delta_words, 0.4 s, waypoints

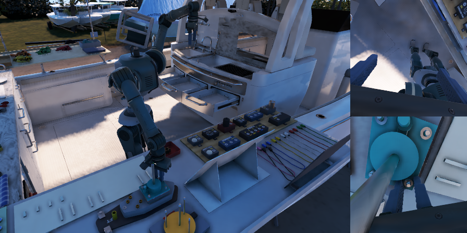R -79 780 766, 0 100 0, -90 0 45, 20. L 115 330 1575, 0 100 0, -31 0 -95, 110. Base. Camera 865, 0 51 86, 100 0 0

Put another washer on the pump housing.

R left 1 up 8 cw 1 L right 1 near 1 B500500500
